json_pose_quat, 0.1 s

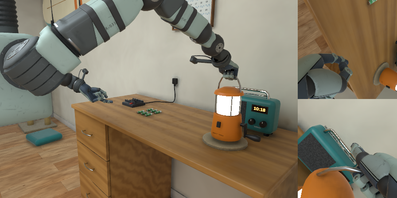R 702 -304 983, 24 0 -97, 97 0 24, 0, tips 45 84 65, 19 39 47, 4 37 45, -10 37 44. L 423 118 931, 46 -87 17, -31 3 95, 0, tips 28 -66 79, 25 -92 102, 5 -34 53, -8 -32 50. Camera -53 -723 1114, 64 74 -22, 76 -65 0
{"right": {"position": [0.702, -0.304, 0.983], "rotation": [0.086, 0.701, 0.703, 0.082], "gripper": 0.000, "thumb": [0.045, 0.084, 0.065], "index": [0.019, 0.039, 0.047], "middle": [0.004, 0.037, 0.045], "ring": [-0.010, 0.037, 0.044]}, "left": {"position": [0.423, 0.118, 0.931], "rotation": [0.714, 0.639, 0.070, 0.279], "gripper": 0.000, "thumb": [0.028, -0.066, 0.079], "index": [0.025, -0.092, 0.102], "middle": [0.005, -0.034, 0.053], "ring": [-0.008, -0.032, 0.050]}}

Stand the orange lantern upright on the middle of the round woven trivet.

{"right": {"position": [0.701, -0.303, 0.986], "rotation": [0.087, 0.701, 0.703, 0.081], "index": [0.019, 0.040, 0.046], "middle": [0.004, 0.039, 0.044], "ring": [-0.010, 0.038, 0.044]}, "left": {"index": [0.024, -0.092, 0.102], "ring": [-0.008, -0.032, 0.049]}}
